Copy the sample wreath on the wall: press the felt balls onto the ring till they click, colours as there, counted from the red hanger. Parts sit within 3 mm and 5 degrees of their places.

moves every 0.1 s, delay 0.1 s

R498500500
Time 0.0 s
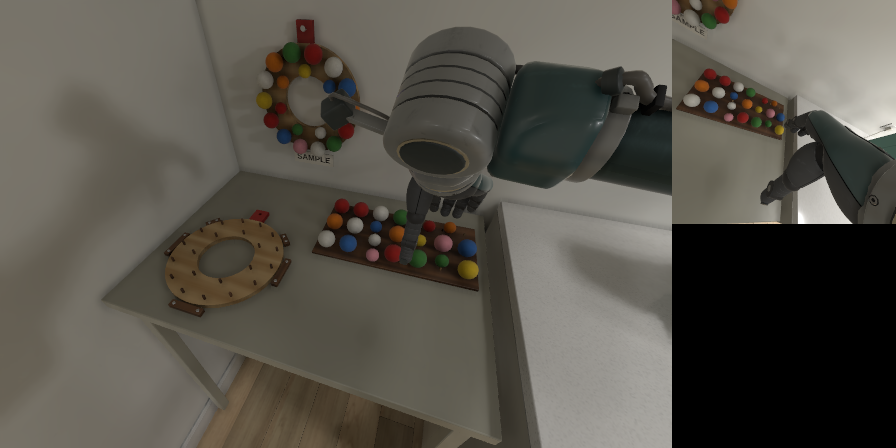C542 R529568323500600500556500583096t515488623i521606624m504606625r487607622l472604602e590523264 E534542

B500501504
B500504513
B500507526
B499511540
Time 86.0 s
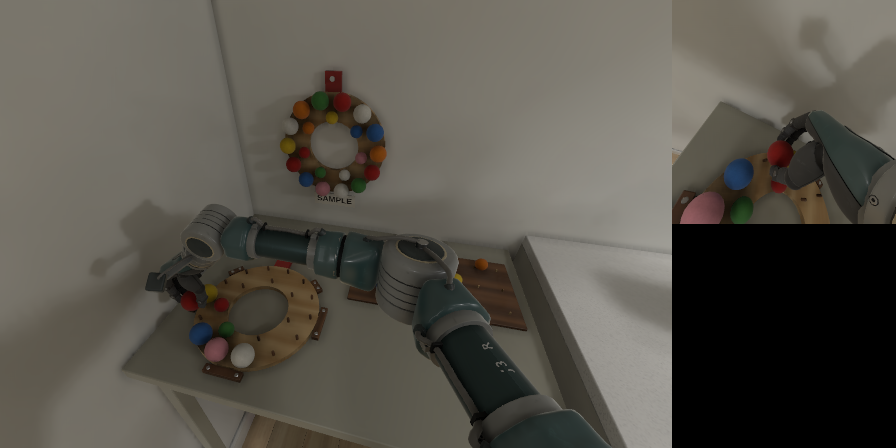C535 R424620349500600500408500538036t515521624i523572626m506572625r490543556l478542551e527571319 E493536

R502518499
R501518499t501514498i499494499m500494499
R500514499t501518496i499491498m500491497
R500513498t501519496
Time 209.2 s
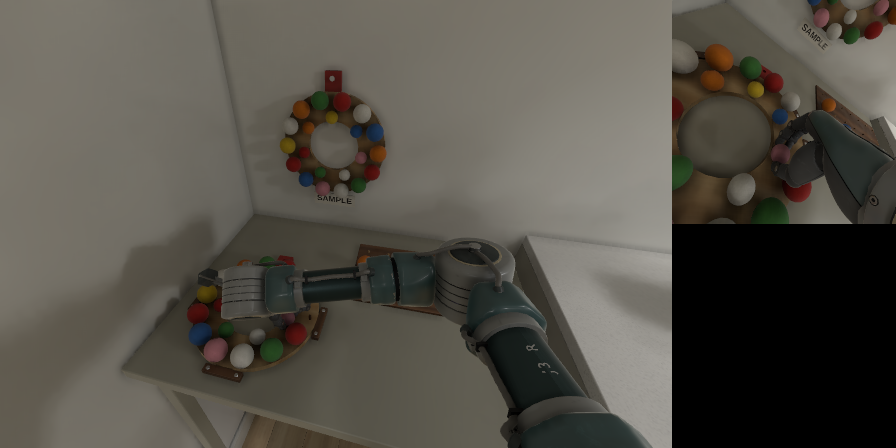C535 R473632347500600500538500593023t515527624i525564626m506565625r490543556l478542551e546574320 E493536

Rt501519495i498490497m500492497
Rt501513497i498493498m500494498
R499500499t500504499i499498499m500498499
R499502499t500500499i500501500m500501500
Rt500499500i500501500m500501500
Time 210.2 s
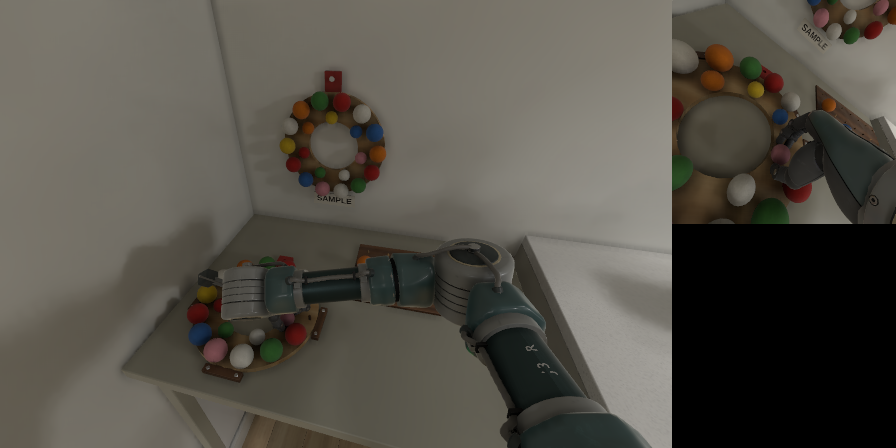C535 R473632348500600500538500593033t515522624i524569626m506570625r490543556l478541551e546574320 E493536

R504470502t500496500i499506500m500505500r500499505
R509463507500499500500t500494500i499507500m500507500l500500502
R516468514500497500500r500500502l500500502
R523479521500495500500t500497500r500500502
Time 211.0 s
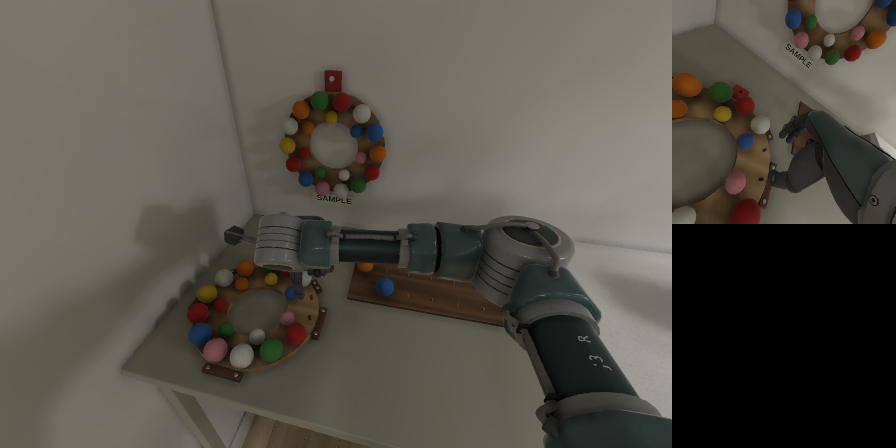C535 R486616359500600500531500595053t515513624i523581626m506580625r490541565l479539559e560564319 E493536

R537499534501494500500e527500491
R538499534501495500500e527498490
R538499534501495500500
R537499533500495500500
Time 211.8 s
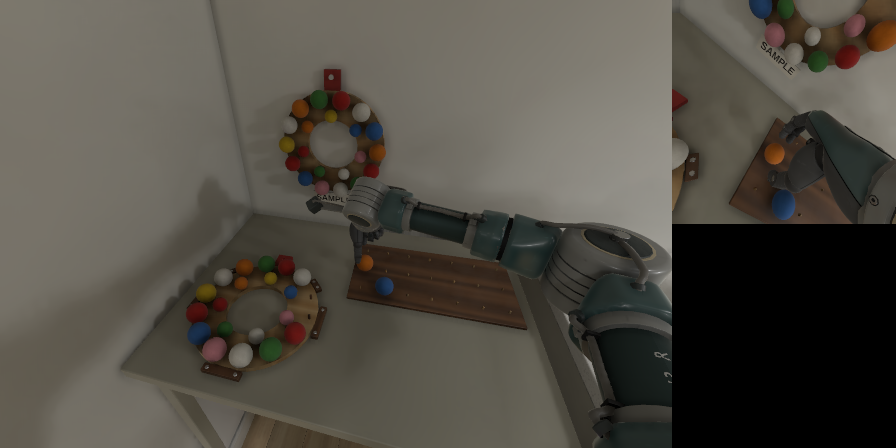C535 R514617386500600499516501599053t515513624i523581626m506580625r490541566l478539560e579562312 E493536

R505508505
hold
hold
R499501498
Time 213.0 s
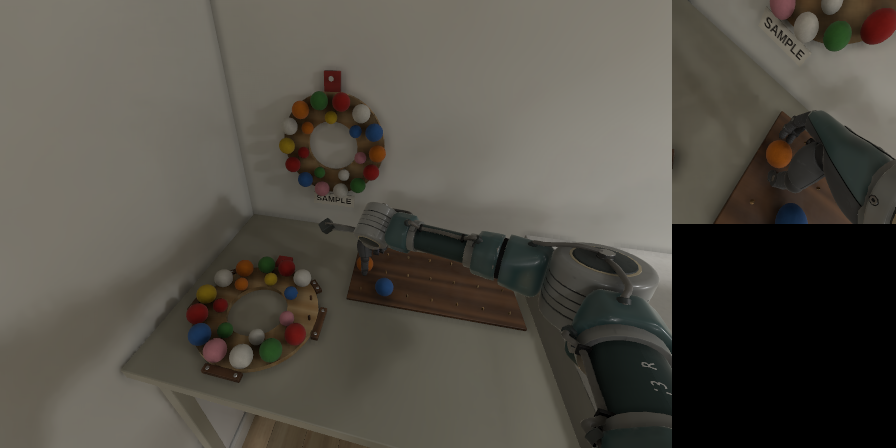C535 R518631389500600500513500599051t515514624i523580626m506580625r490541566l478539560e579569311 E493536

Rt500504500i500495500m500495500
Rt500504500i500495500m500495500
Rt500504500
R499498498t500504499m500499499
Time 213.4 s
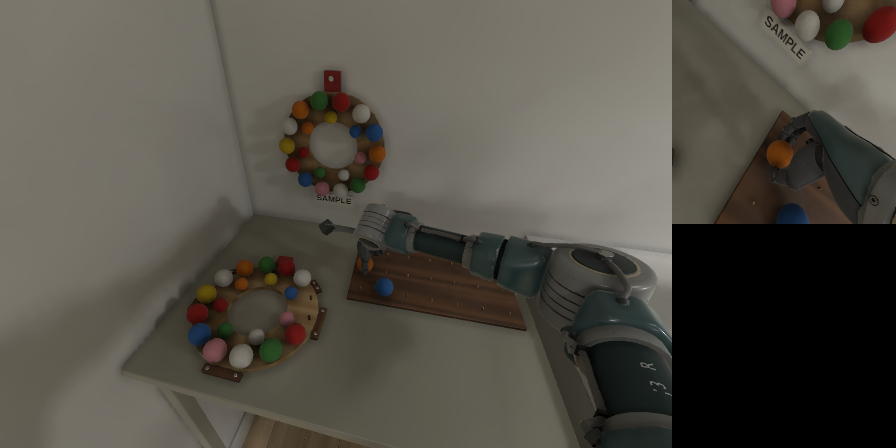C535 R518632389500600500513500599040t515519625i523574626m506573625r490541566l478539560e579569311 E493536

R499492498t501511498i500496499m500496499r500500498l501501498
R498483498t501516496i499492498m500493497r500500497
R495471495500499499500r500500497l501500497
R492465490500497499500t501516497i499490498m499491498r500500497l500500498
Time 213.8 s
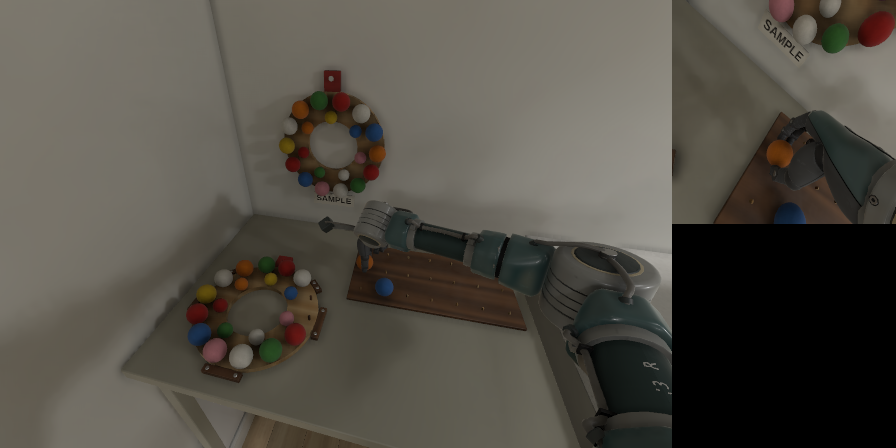C535 R518629389500600500513500599036t515521624i524573625m507572625r490541564l479540558e579568311 E493536

R486469482500494500500r500500497l500500498
R479479475500491500500r500500497l500500498e505488498
R471489467500490500500t501517496r500500497l501501498
R466495462500489500500
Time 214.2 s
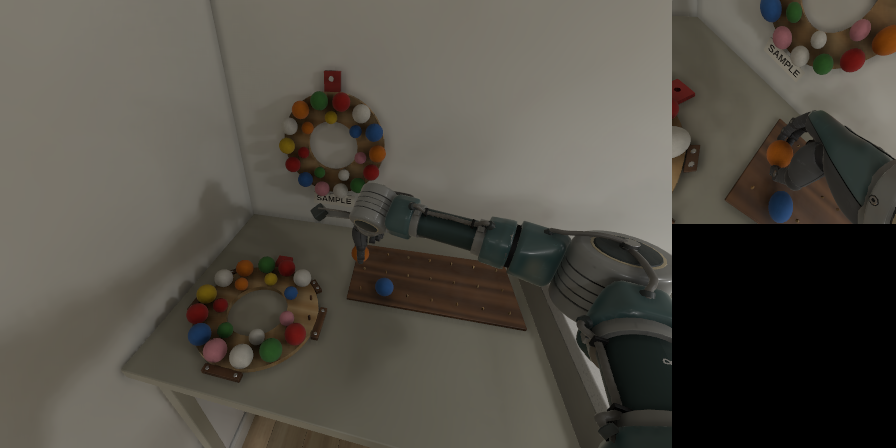C535 R513617383500600501506499600036t515521624i524572625m506571625r490540560l479540555e581563311 E493536

R465499459499489500500t501515497i499492499m500494498r500501497l500501498
R465500459499489500500l500500498
R464500459500489500500t501514497l500500498
R465500459500489500500t501513497i499493498r499501499l500501498e490500505
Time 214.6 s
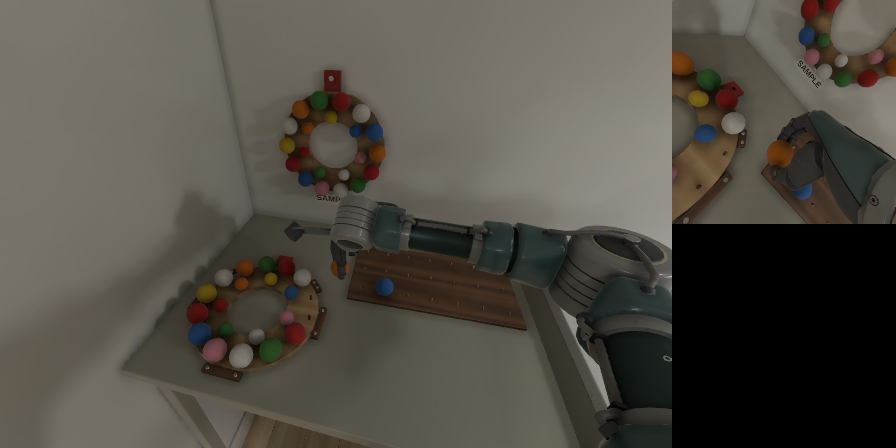C535 R499616368500600500491500600036t515521624i523572626m506571625r490541557l479541553e580563311 E493536

R469502463500489500500t501512498m500495499e489500505
R474504469499490499500t501511498i500494499r500502499e489501505
R481508477499491500500t501514497i500492498m500494498e492505503
R486509484500493500500t501517497m500493498e495504502
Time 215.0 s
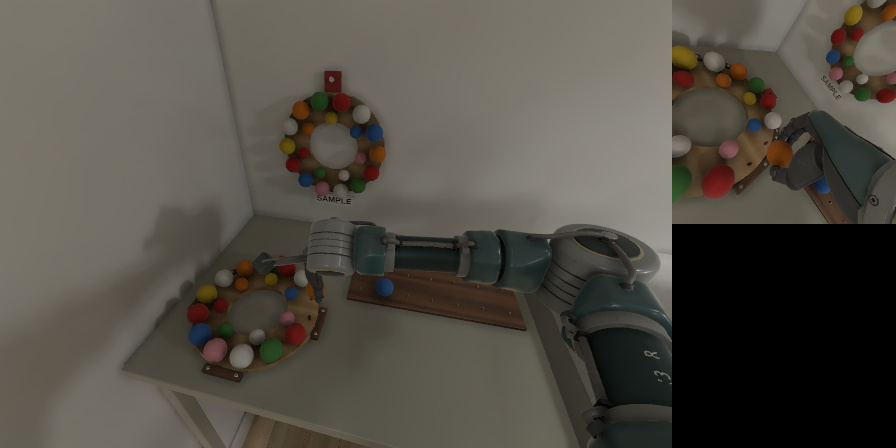C535 R487617353500600501476499597036t515521624i523572625m506571625r490542556l478542551e576563313 E493536

R493507492500496500500i499491499m500492498e500505500
Ri499491499e500502500
hold
Rt501513497i499492498m500494498
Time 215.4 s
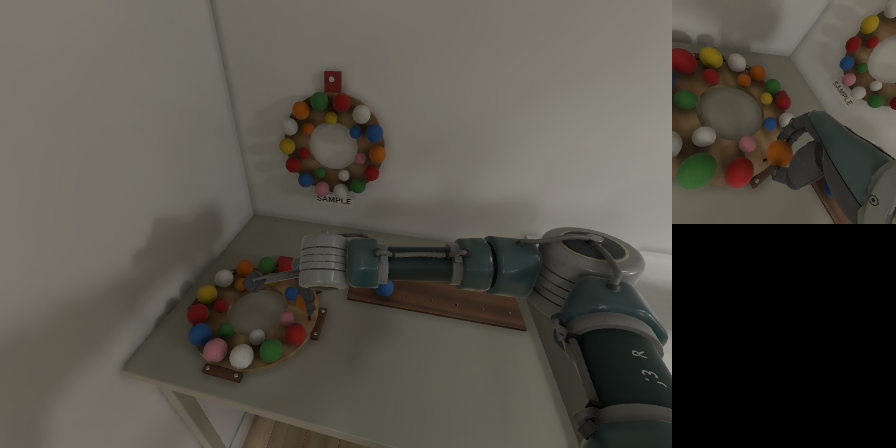C535 R484620349500600500470500595036t515521624i524572626m506571625r490543556l478542551e575565314 E493536

Rt500510498i499494498m500496498
R500504499t500506499i499496499m500497499r499500501l500500501
R501512499r499499502
R502518499t501511498i499494499m500495499
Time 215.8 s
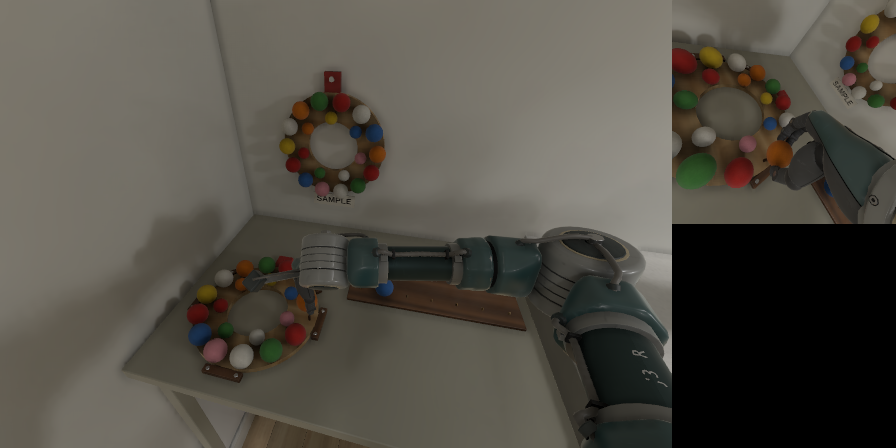C535 R484620349500600500470500595037t515520624i524572625m506571625r490543556l478542551e575565314 E493536

R501518499t501517496i499491498m500493498
R500515499r500501499
R499513499t501516497m500493498
R499512499t503527493i499486497m500487496
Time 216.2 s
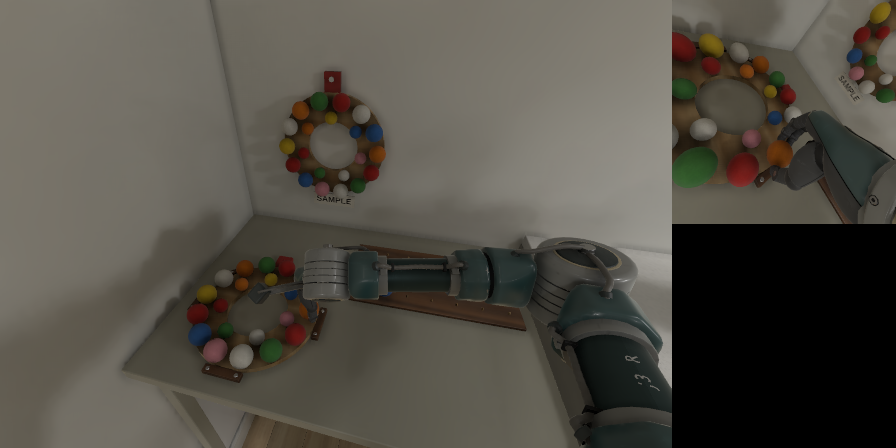C535 R485627349500600500470500595036t515521624i523572625m506571625r489543557l478542552e575569313 E493536

R499512499t505541484i498478493m499480492
R499511499t505544481i497476492m499478491
R500512499
R500513499
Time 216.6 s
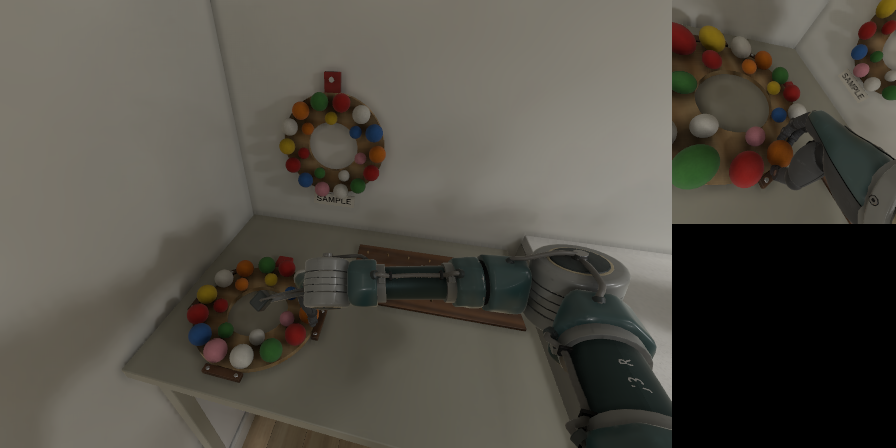C535 R484631350500600501470499595034t514522624i524571625m506570625r490543557l478542552e574571313 E493536

R500513499t505541483i498478493m500480492r500500499l500500499
R500509499t505538485i499480494m500482493
R500504499t504536487i499482495m500484494e502498500
R500499499t504534489i498483496m500485495e502496500
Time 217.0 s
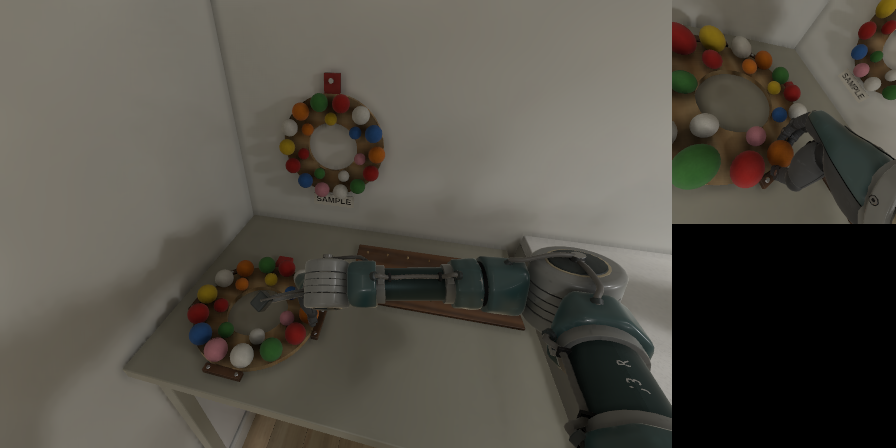C535 R484631351500600501470499595034t514522624i524571625m506570624r490543556l478542551e574572314 E493536

R500496498t503533490e501496500
R500495498t503531490i498484496m500486495e500497500
Rt503529491i498485496m499487495
Rt502526493i498486497m499488496
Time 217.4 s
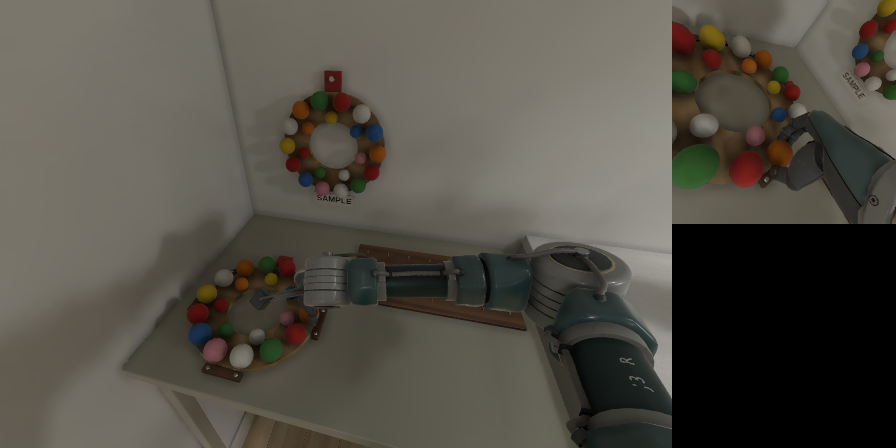C535 R485630349500600500470500595035t515522624i524571625m506570625r490543556l478542551e575570313 E493536

Rt502524494i498487497
Rm500489496
Rt501518496i499490498m500491497
R499500499t500506499i500497499m500497499
R499502499t500499500i500501500m500501500
hold
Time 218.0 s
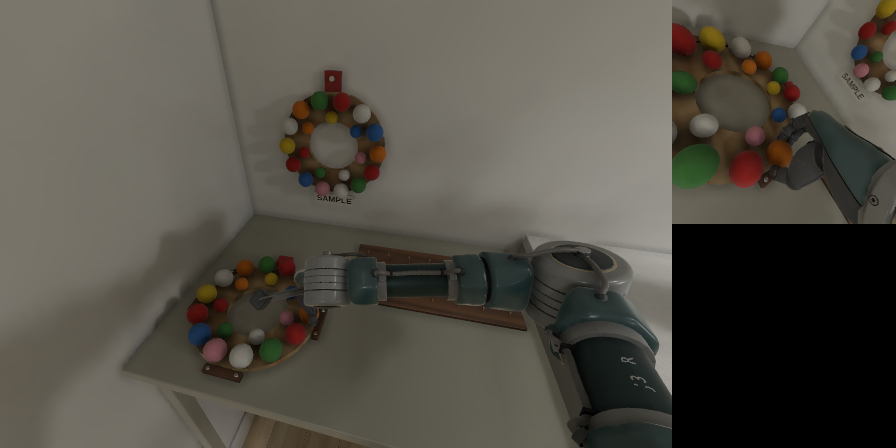C535 R485630349500600500470500595036t515521624i524572626m506571625r490543556l478542551e575570313 E493536

Rt500499500i500502500m500502500
Rt500498500i500502500m500502500
R499499499t500494500i500505500m500505500r500499501l500499501
R499493499t500493500i500507500m500507500r500499502
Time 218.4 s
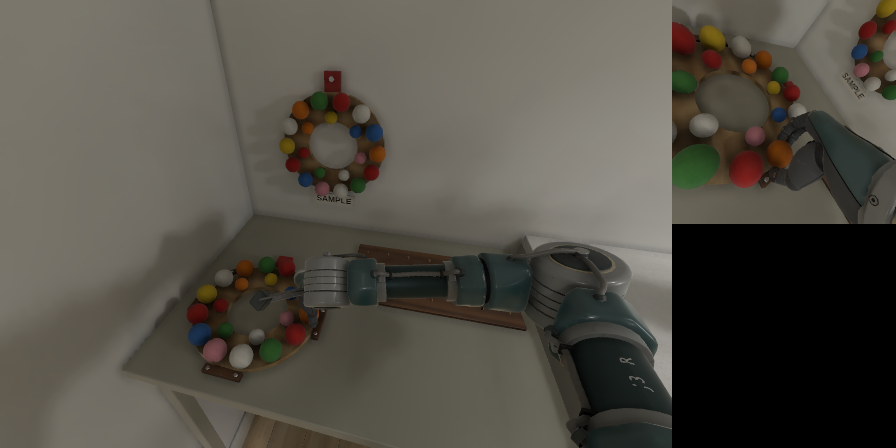C535 R484631349500600500470500595042t515518624i524575626m506574625r490543556l478542551e575570313 E493536

R500484499t500496500i500505500r500498506l501498505
R505474501500501500500r500499504l501499504
R511469504500502500500l501499506
R522472509500504500500r500498503e516485493
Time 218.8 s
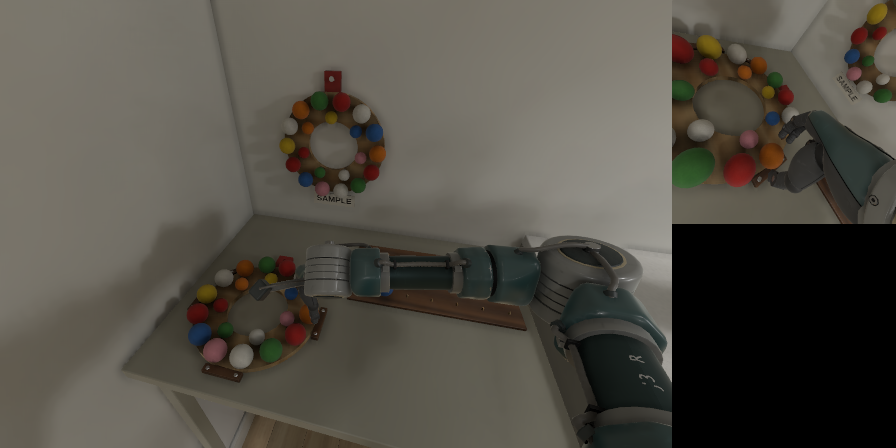C535 R486623350500600500471500596053t515513624i524580626m506580625r490541561l478540555e576568313 E493536

R532481513500506500500r500498503l501499503e522487489
R543489519500508500500r500499503e529492484
R551495522500508500500e532497480
R555497524500508500500e532498478
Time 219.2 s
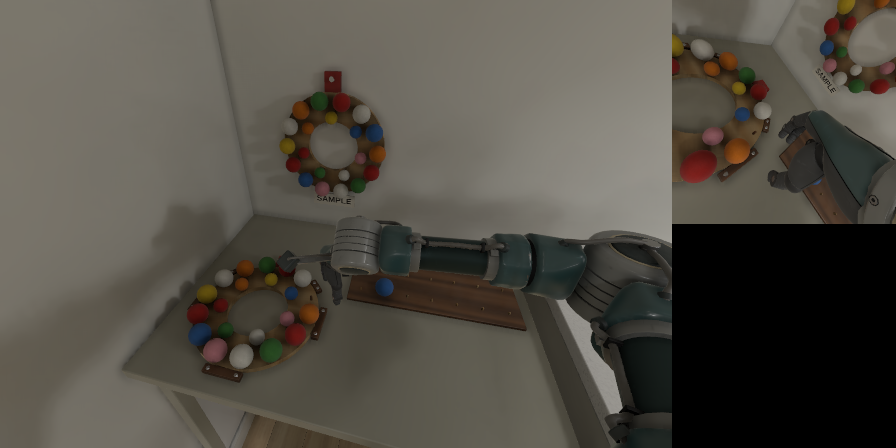C535 R500617357500600500479500598053t515513624i524580626m506580625r490539564l479539559e584563309 E493536

R554499523500508500500r500501501e528498479
R548502521500508500500
R540505517500507500500r500501501
R529509512501506500500
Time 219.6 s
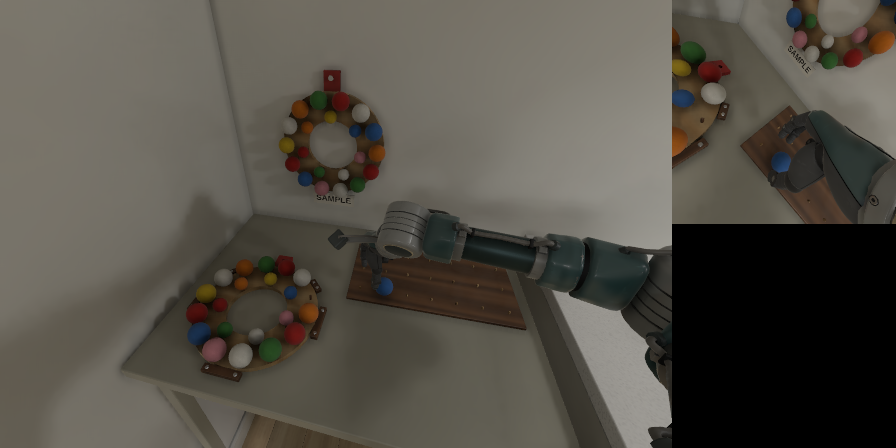C535 R521616366500600500490500599053t515513624i524580626m506580625r490540565l479539559e595562301 E493536

R519512508501505499500
R509509503
hold
R499500499
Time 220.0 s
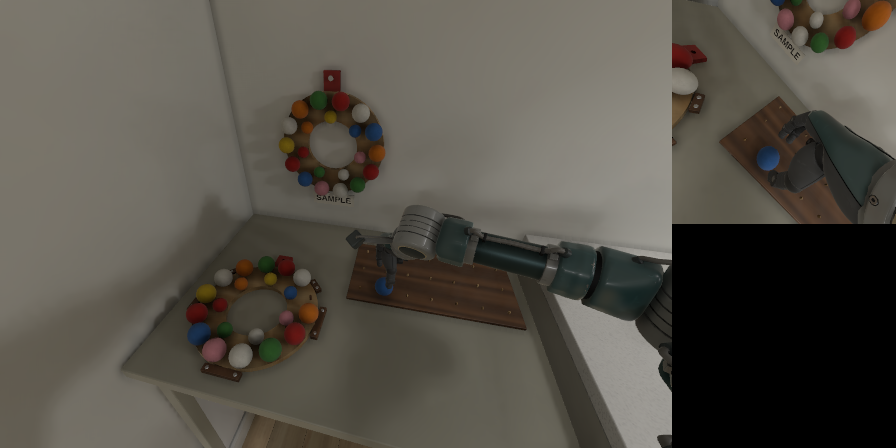C535 R528620369500600500495500600053t515513624i524580626m506580625r490540566l479539559e598563298 E493536

hold
hold
R499511499
R499522499
R499526499
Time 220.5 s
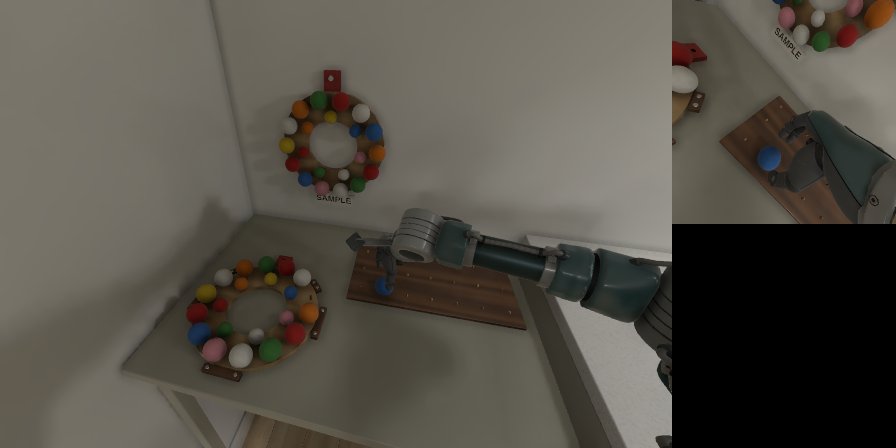C535 R528623370500600500495500600053t515513624i524580626m506580625r490540566l479539559e598564298 E493536

R499520500e498506501
R499513499
R499507499t500503500i499497500m500497500
Rt500505500i499495500m500495500
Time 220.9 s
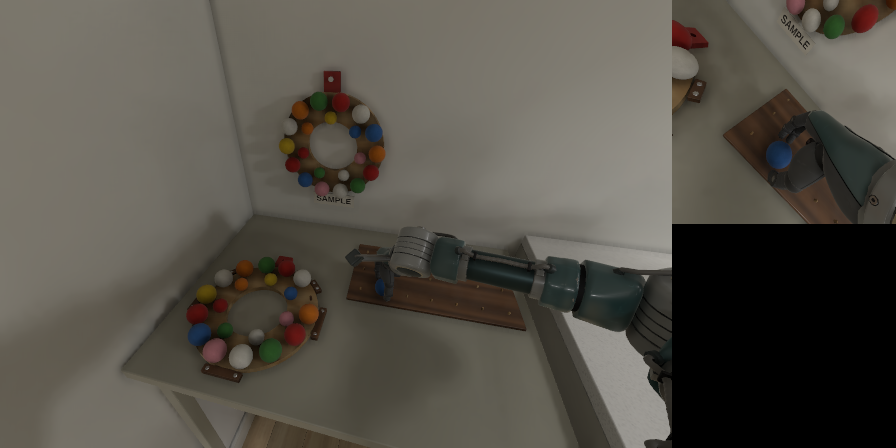C535 R528631370500600500495500600053t515513624i524580626m506580625r490540566l479539559e598567298 E493536

R500501499t500505500i500495500m500495500
Rt500505500i500495500m500495500
Rt500504500i500495500m500495500
Rt500504500
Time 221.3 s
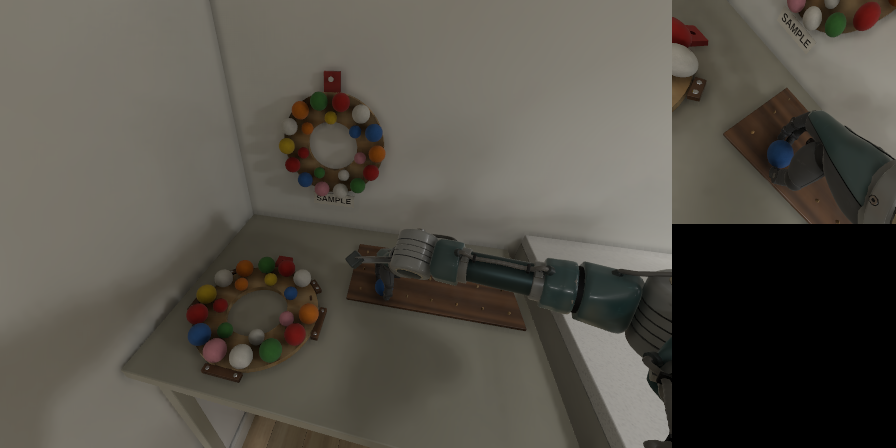C535 R528632370500600500495500600040t515519625i524574626m506574625r490540566l479539559e598568298 E493536

R499498499t500504499m500499499
R499492499t501510498i500495499m500496498r500500498l500501498
R498484498500501500500t501516496i499492498m500493497r500500497l501500497
R494471498500502500500t501516497r500500497l501500497
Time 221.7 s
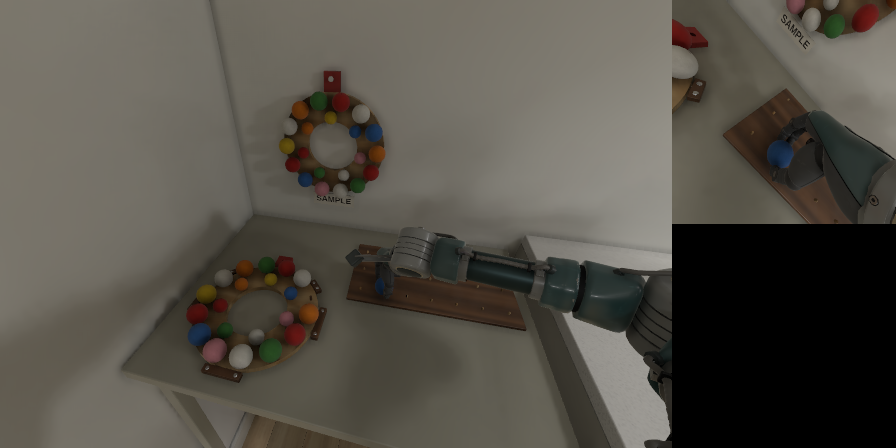C535 R528630370500600500495500600037t515521624i524572626m506572625r490540565l479539558e598568298 E493536

R487464497500505500500t501517497i499490498m500491498r500500497l501501497
R475468496500511500500r500500497l501500498e483488516
R465479494500517500500r500500497l500500498e470490525
R454490492500520500500t502516496i499491498m500493498r500500497l500500498
